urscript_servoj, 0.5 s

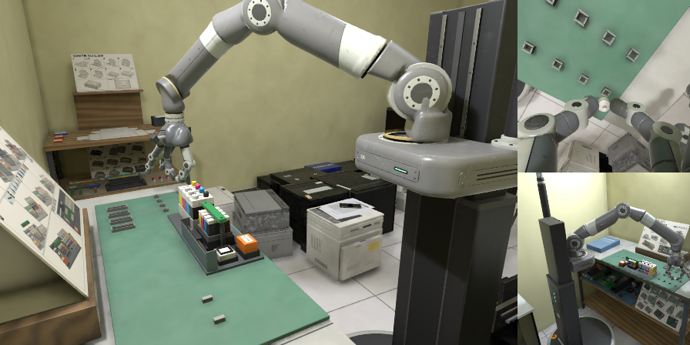R joints 34 55 -19 71 2 63 -21, 550 -495 76, 3 -4 -100, 62 -79 6, 12, tips 0 -18 175, 30 107 169, 0 17 177, -30 108 170. Torso joints 777. Camera 650 628 394, -31 -91 -28, -94 33 -3
servoj([0.5978, 0.9553, -0.3286, 1.2422, 0.0273, 1.0987, -0.3643])
rq_move(235)
set_thumb([0.000, -0.018, 0.175])
set_index([0.030, 0.107, 0.169])
set_middle([0.000, 0.017, 0.177])
set_ring([-0.030, 0.108, 0.170])
set_torso([0.777])

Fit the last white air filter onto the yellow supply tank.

servoj([0.4357, 0.7083, -0.3308, 1.5064, -0.0384, 1.1171, -0.3425])
rq_move(255)
set_thumb([0.000, -0.012, 0.173])
set_index([0.030, 0.096, 0.176])
set_middle([0.000, 0.008, 0.174])
set_ring([-0.030, 0.098, 0.175])
